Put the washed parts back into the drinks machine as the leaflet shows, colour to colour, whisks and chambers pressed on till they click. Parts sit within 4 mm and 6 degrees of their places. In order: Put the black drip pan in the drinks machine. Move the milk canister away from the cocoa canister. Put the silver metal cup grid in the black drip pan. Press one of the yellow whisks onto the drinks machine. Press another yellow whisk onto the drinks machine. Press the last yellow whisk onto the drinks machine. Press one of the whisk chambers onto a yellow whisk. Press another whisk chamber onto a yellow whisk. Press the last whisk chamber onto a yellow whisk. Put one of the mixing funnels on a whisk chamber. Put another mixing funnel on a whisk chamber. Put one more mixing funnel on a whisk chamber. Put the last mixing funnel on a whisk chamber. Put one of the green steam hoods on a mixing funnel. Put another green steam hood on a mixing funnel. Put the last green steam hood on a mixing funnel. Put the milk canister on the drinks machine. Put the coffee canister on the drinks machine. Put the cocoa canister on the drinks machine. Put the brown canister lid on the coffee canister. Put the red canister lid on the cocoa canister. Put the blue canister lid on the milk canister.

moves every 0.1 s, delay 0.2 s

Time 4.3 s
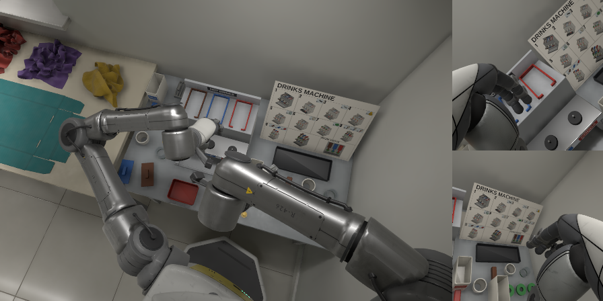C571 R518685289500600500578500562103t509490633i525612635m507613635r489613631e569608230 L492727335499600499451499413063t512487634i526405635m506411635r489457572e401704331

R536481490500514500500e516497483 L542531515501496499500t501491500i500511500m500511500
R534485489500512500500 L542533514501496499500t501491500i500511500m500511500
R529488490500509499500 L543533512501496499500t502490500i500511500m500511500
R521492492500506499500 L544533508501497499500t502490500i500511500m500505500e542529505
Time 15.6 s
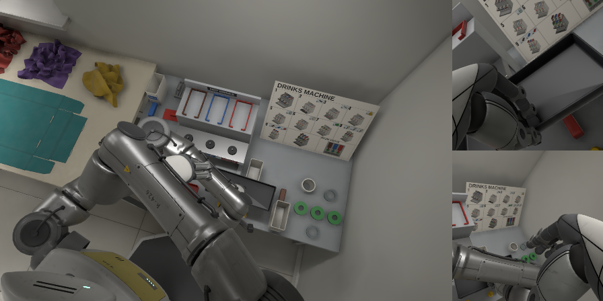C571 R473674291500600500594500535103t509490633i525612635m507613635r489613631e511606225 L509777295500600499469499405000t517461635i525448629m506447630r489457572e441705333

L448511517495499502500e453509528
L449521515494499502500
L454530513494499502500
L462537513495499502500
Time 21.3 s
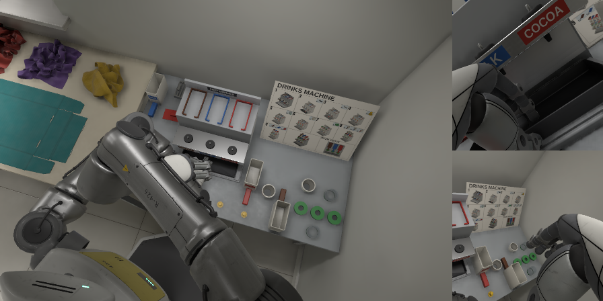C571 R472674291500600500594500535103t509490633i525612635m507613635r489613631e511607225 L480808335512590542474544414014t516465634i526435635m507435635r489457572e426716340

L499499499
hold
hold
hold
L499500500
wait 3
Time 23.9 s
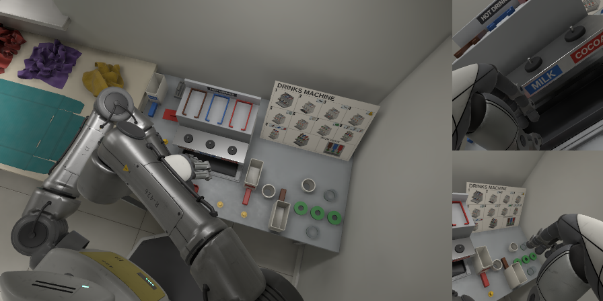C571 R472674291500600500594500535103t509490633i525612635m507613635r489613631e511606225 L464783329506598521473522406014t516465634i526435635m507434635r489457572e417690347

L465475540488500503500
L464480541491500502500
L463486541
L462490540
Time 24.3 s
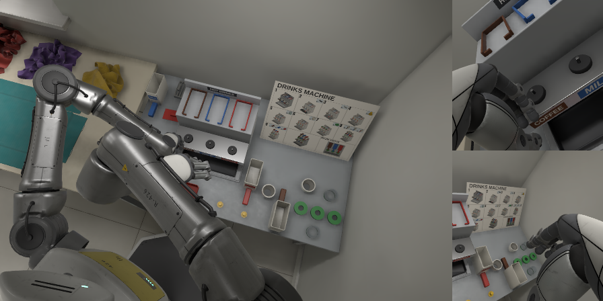C571 R472674291500600500594500535103t509490633i525612635m507613635r489613631e511606225 L450772345501600503472503404014t516465634i526435635m507434635r489457572e386670351

L462494538500500501500
L464497536
L469498531
L474499525
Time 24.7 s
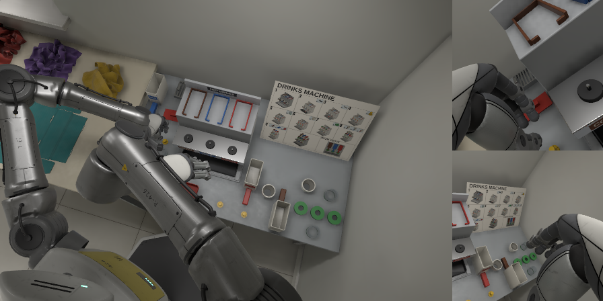C571 R472674292500600500594500535103t509490633i525612635m507613635r489613631e511606225 L435768361500600500472500404014t516465634i526435635m507434635r489457572e361666348

L481499518
L487499512e489497495
L493498506
hold
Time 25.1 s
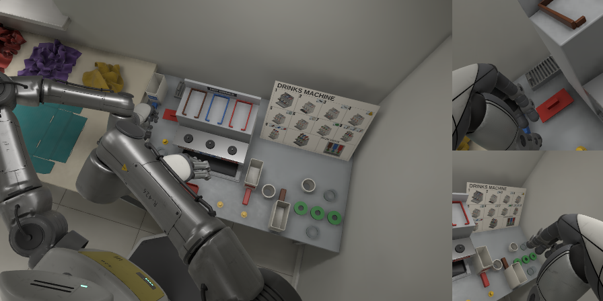C571 R472674292500600500594500535103t509490633i525612635m507613635r489613631e511606225 L425768371500600500472500404014t516465634i526435635m507434635r489457572e348666344

hold
hold
hold
hold
L501499498
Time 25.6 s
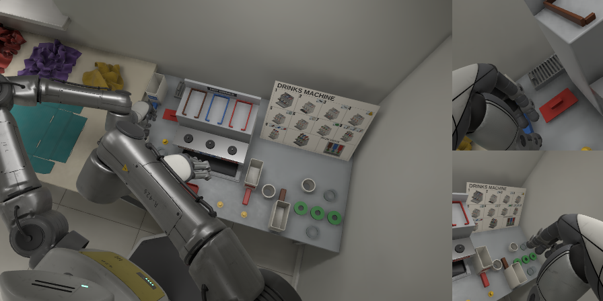C571 R472674292500600500594500535103t509490633i525612635m507613635r489613631e511607224 L423768373500600500472500404014t516465634i526435635m507434635r489457572e347665343

L502499497
hold
hold
hold
L500499498
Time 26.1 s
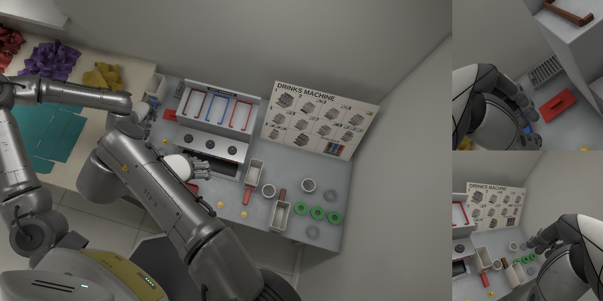C571 R472674292500600500594500535103t509490633i525612635m507613635r489613631e511607224 L424768372500600500472500404014t516465634i526435635m507434635r489457572e347665343

L501500496498499499500
L503501491496498497500
L506502486493496495500
L509502480490494492500
L513502475487492490500
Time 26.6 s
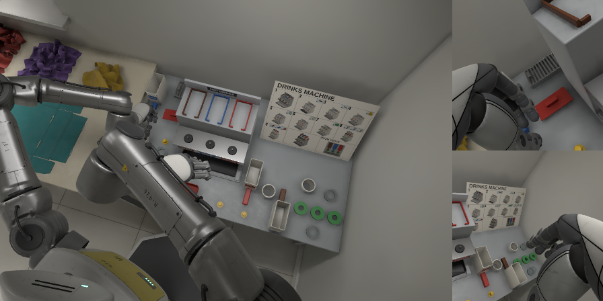C571 R472674292500600500594500535103t509490633i525612635m507613635r489613631e511607224 L425769369504600495475496403014t516465634i526435635m507434635r489457572e347665343

L516501471484491488500
L519499467480489486500
L522495464477486484500
L525490463475483483500e491513500
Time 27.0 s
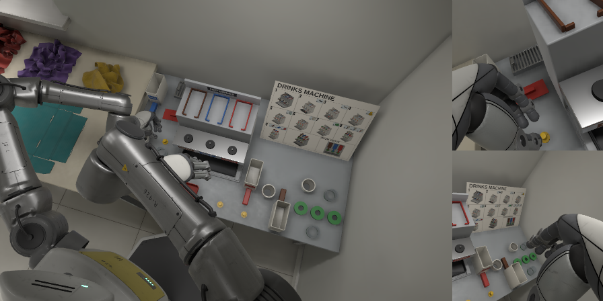C571 R472674292500600500594500535103t509490633i525612635m507613635r489613631e511607224 L432770357521594475486477404014t516465634i526435635m507434635r489457572e345668343

L529484463472480482500
L531478465470478480500
L533471471468476479500
L534464478465473478500
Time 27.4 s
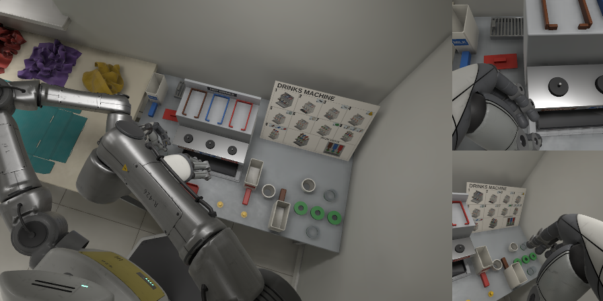C571 R472674292500600500594500535103t509490633i525612635m507613635r489613631e511607224 L443764344548575455499449414014t516465634i526435635m507434635r489457572e343671343

L533458488463470478500
L530453499461467478500
L526451511460465478500
L520451524458462479500
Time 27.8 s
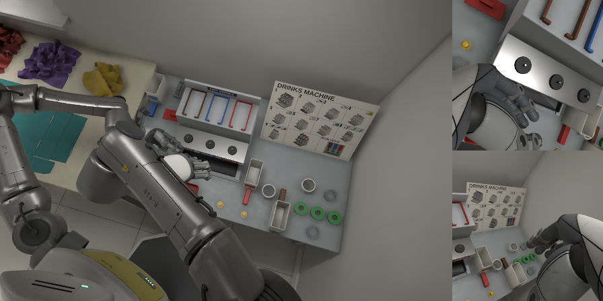C571 R472674292500600500594500535103t509490633i525612635m507613635r489613631e511607224 L458748336583532455506413451014t516465634i526435635m507434635r489457572e339676343

L512455536456460479500
L503460546455459480500
L495467553454459481500
L489472555453460481500
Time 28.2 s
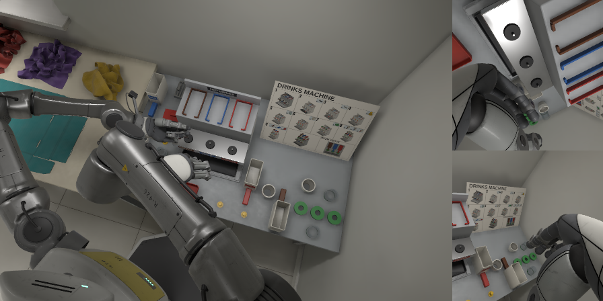C571 R472674292500600500594500535103t509490633i525612635m507613635r489613631e511607224 L466727350600490501490401509014t516465634i526435635m507434635r489457572e333681340

L486476550451461481500
L486479542449464481500
L486484532448467482500e494512497
L485491523448469483500e493514497
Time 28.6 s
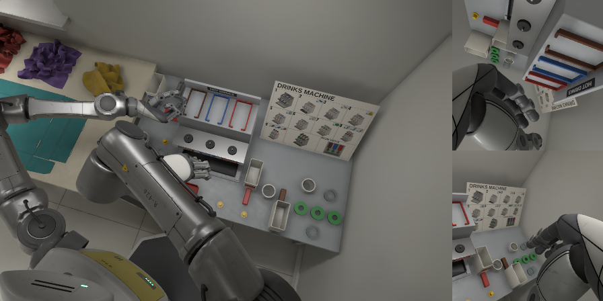C571 R472674292500600500594500535103t509490633i525612635m507613635r489613631e511607224 L460716376575493566445438556014t516465634i526435635m507434635r489457572e327686337

L483501515447471484500e495514497
L481505509449472486500e493511496
L479506505453474489500e492507495
L475503503459476493500e492504494
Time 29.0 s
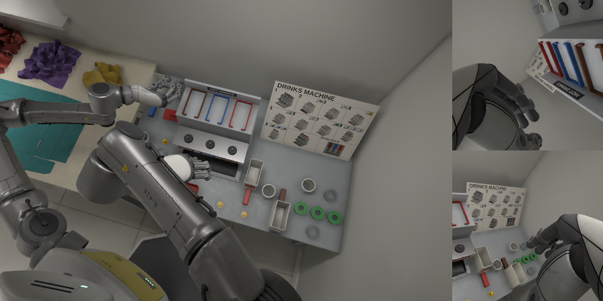C571 R472674291500600500594500535103t509490633i525612635m507613635r489613631e511606225 L453716384549532581416491554014t516465634i526435635m507434635r489457572e325689336

L472498501466479497500e489498492
L469496498471482500500e490494491
L469495493475484503500e489490490
L470493486477487504500e491488490
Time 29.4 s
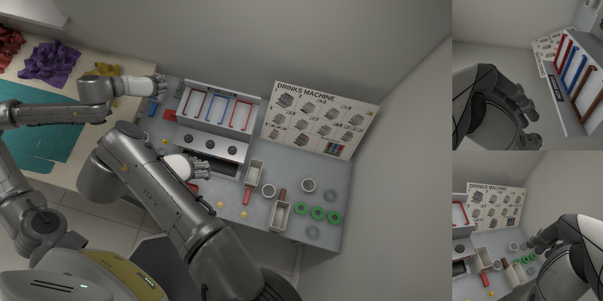C571 R472674292500600500594500535103t509490633i525612635m507613635r489613631e511607225 L440719385527574562404521516014t516465634i526435635m507434635r489457572e319689332

L473494480478490505500e490490490
L477493475479493505500e492489491
L480493472480495505500e495490493
L483493470482497506500e494491493
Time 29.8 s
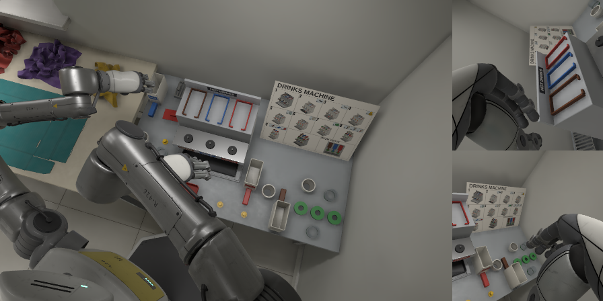C571 R472674292500600500594500535103t509490633i525612635m507613635r489613631e511607224 L428718377514591538402517495014t516465634i526435635m507434635r489457572e315684327

L485493469484498506500e495493494
L487493470486499505500e497494495
L489493472487500504500e497496496
L490493475489501504500
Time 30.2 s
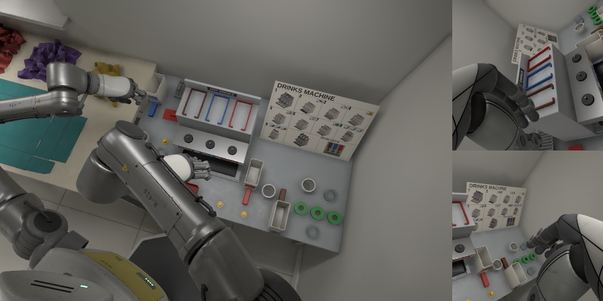C571 R472674292500600500594500535103t509490633i525612635m507613635r489613631e511607225 L421716365506598516401508489014t516465634i526435635m507434635r489457572e312680323

L492494478491501504500
L494494482493501503500
L496495486495501502500e500503501
L497497491496501501500e501504502
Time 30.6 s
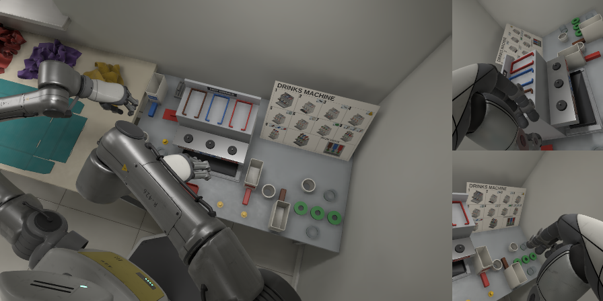C571 R472674292500600500594500535103t509490633i525612635m507613635r489613631e511607225 L417714355501600503401502489014t516465634i526435635m507434635r489457572e311676321

hold
L500499498
hold
hold
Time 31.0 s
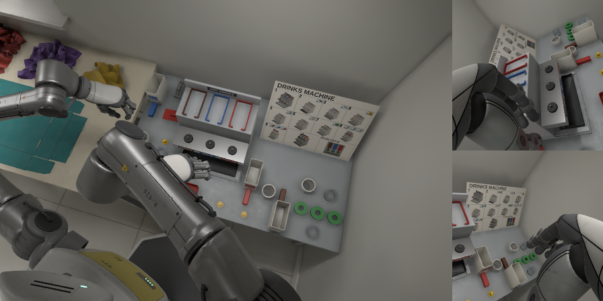C571 R472674292500600500594500535103t509490633i525612635m507613635r489613631e511607225 L416713353500600500400500490014t516465634i526435635m507434635r489457572e311676321

R500498498 L500499499t500501500i500498500m500499500
R500494498 L500504505501501500500t499505500i500494500m500495500
R500489498 L500511512502502500500t499508500i500491500m500492500
R500487498 L500519521503504501500t498510500i500490501m500490500
R500489499 L500524528504506501500t498510500i500490501m500489500
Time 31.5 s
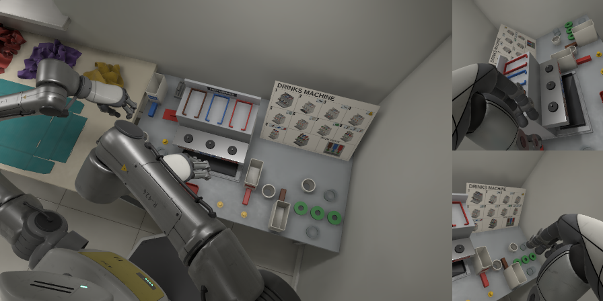C571 R472672291500600500594500535103t509490633i525612635m507613635r489613631e511606224 L416715356500600501400500492024t515469634i526429635m507429635r489457572e311679322

R501493499 L501529535506507500500t498511500i500489500m500489500
L501533538507509500500t498511500i500489500m500489500
L500535539508510500500t498511500i500489500m500489500
L500534539508511500500t498510500i500490500m500490500
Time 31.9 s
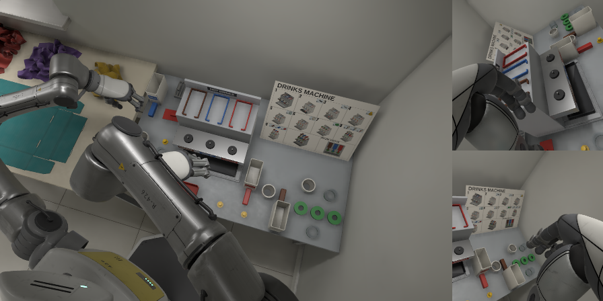C571 R472669292500600500594500535103t509490633i525612635m507613635r489613631e511606223 L416727370500600507400500502051t513483634i526415635m507415635r489457572e315691329

L500534539509510500500
L500534539509510499500
L499534540508510499500
L499534540507509499500
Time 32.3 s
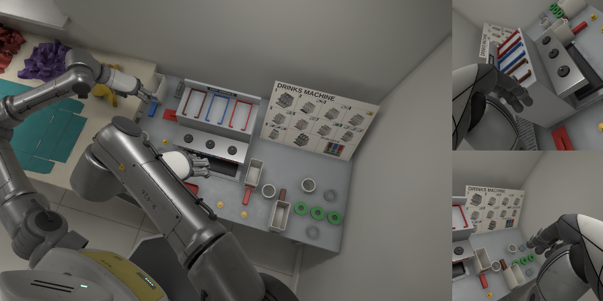C571 R472669292500600500594500535103t509490633i525612635m507613635r489613631e511606223 L416742387503598518401500517070t512492634i526406635m507406635r489457572e322704334

L500534541506507499500
L500534541505504499500
L501533542503502500500
L500532541
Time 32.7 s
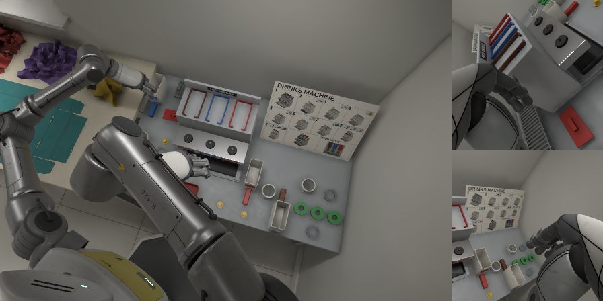C571 R472669292500600500594500535103t509490633i525612635m507613635r489613631e511606223 L416755403507597523404500527071t511493634i526406635m507405635r489457572e328712337

L501531539
L500529536
L500526529
L500522522
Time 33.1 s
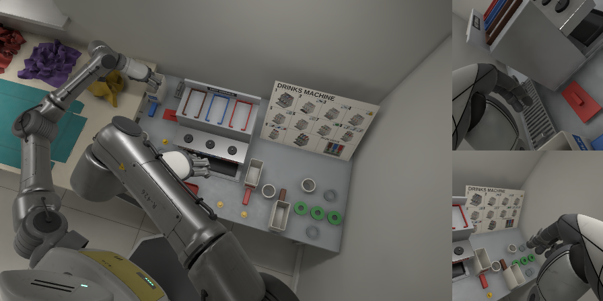C571 R472669292500600500594500535103t509490633i525612635m507613635r489613631e511606223 L417769420507597524404500528071t511493634i526406635m507405635r489457572e342721343

L500517512
L500513505
L500506501
hold
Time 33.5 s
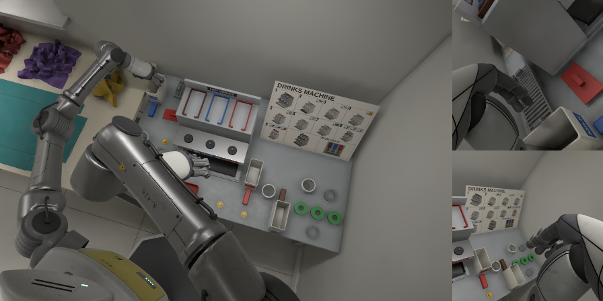C571 R472669292500600500594500535103t509490633i525612635m507613635r489613631e511606223 L417779428507597524404500528071t511493634i526406635m507405635r489457572e355725346

hold
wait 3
R501499497
hold
hold
